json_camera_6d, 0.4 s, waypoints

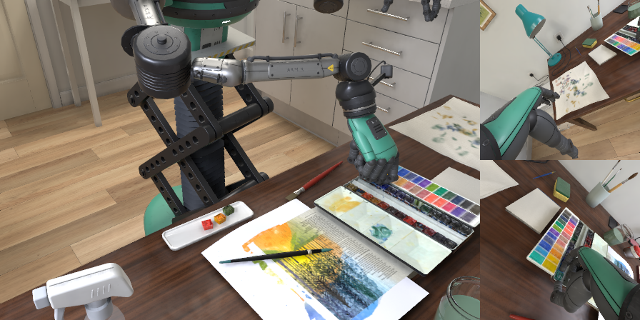R 249 33 841, -13 73 67, 62 58 -52, 10, tips 18 29 107, 17 65 108, 6 44 74, -10 40 66, -21 39 59. L 420 -373 1068, 0 84 55, -72 -38 58, 96, tips 15 12 123, 21 -106 124, 4 -106 125, -13 -107 122, -28 -104 102. Base. Camera 1270, 0 -84 -55
{"right": {"position": [0.249, 0.033, 0.841], "rotation": [0.772, -0.349, 0.531, 0.623, 0.584, -0.521], "gripper": 0.010, "thumb": [0.018, 0.029, 0.107], "index": [0.017, 0.065, 0.108], "middle": [0.006, 0.044, 0.074], "ring": [-0.010, 0.040, 0.066], "little": [-0.021, 0.039, 0.059]}, "left": {"position": [0.420, -0.373, 1.068], "rotation": [-0.692, 0.394, -0.605, -0.722, -0.380, 0.578], "gripper": 0.096, "thumb": [0.015, 0.012, 0.123], "index": [0.021, -0.106, 0.124], "middle": [0.004, -0.106, 0.125], "ring": [-0.013, -0.107, 0.122], "little": [-0.028, -0.104, 0.102]}, "base": [0.000, 0.000, 0.000]}

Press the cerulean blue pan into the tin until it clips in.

{"right": {"position": [0.244, 0.024, 0.833], "rotation": [0.741, -0.374, 0.558, 0.660, 0.563, -0.498], "gripper": 0.012, "thumb": [0.018, 0.028, 0.107], "index": [0.017, 0.066, 0.108], "middle": [0.006, 0.044, 0.074], "ring": [-0.010, 0.040, 0.066], "little": [-0.021, 0.039, 0.059]}, "left": {"position": [0.420, -0.373, 1.068], "rotation": [-0.692, 0.394, -0.605, -0.722, -0.380, 0.578], "gripper": 0.096, "thumb": [0.015, 0.012, 0.123], "index": [0.021, -0.106, 0.124], "middle": [0.004, -0.106, 0.125], "ring": [-0.013, -0.107, 0.122], "little": [-0.028, -0.104, 0.102]}, "base": [0.000, 0.000, 0.000]}
